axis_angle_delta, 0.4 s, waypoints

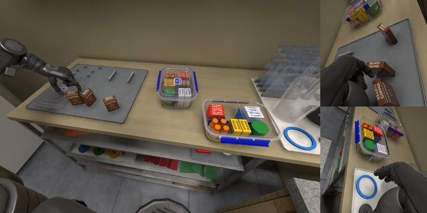R 459 -478 1022, 0 0 -100, 26 97 0, 96, tips 15 -12 123, 21 106 124, 4 106 125, -13 107 122, -28 104 102. L 412 593 942, 0 0 -100, -57 82 0, 41, tips 15 -8 124, 15 -85 126, 6 -43 74, -10 -40 66, -21 -39 60. Base. Head 19 43. Camera 109 28 1336, 63 24 -74, 33 -94 -3

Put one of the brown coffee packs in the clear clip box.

right position: 0.0 0.0 0.0; thumb: 0.0 0.0 0.0; index: 0.0 0.0 0.0
left position: 0.1 0.0 -1.0; rotation: 0.13 -0.98 0.16 0.1; gripper: 4.1; index: 0.1 0.0 0.0; middle: 0.0 0.0 0.0; ring: 0.0 0.0 0.0; little: 0.0 0.0 0.0
base: 0.0 0.0 0.0
